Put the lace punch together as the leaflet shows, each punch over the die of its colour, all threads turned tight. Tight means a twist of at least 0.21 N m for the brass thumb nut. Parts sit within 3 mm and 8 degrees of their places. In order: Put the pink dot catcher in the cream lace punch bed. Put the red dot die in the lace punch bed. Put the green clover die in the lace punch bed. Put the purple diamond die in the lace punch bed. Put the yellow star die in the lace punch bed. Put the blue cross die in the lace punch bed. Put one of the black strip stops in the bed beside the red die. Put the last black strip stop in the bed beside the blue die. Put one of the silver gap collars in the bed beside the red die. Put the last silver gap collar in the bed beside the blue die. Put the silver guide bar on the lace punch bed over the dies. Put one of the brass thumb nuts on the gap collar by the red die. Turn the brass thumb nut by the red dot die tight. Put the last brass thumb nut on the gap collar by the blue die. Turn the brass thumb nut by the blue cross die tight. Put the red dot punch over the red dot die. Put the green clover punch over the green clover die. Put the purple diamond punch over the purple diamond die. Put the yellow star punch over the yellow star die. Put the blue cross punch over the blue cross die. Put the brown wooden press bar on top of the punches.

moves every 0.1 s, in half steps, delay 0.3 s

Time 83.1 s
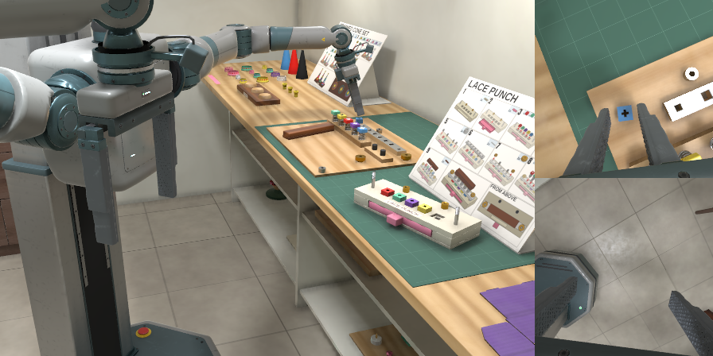C523 R461579409500600500465500406128e377520395 L581633713530595502504501400038e476570702

L496526498499502498500
L497522499
L497516499
L497512499
hold
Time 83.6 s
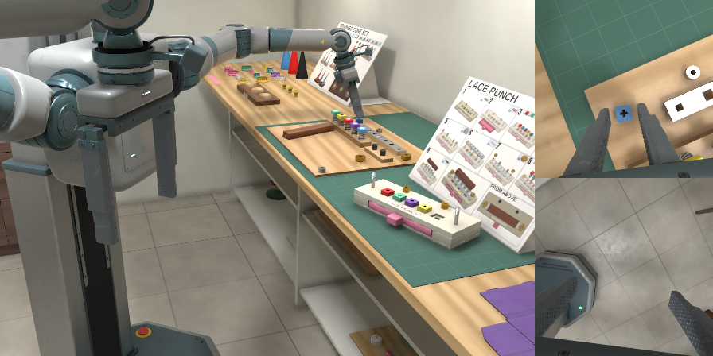C523 R461579409500600500465500406128e377520395 L581636713531595501503500400038e476571702

hold
hold
L500496500500500500462
hold
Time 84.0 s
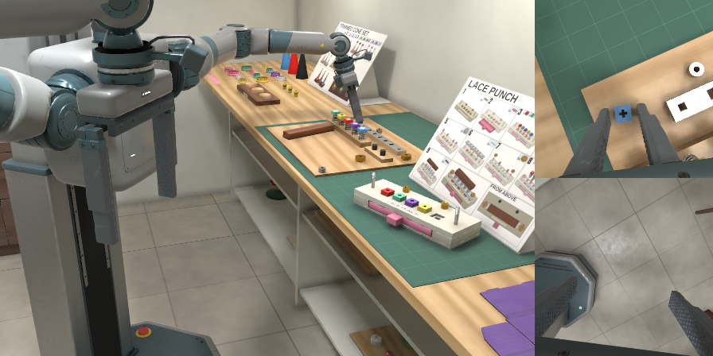C523 R461579409500600500465500406128e377520395 L581639713531595501503500400038e476571702

hold
L497498499
L496492498
L497470492
